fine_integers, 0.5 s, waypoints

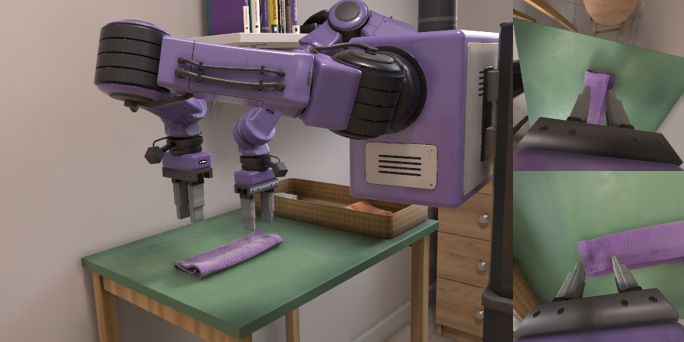R 455 -27 840, 0 -1 -100, 10 100 -1, 50. L 471 173 907, 0 0 -100, 99 -10 0, 30. Base. Camera -240 883 1185, 59 -78 -20, -80 -60 -5
45503,-2667,84004,-1551,-31348,137,5045,47121,17308,90736,-23294,-21009,32,3013,0,0,0

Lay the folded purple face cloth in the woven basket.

45664,-2828,80242,-1532,-31347,135,5045,47135,17301,90724,-23295,-21000,64,3013,-1,-1,0
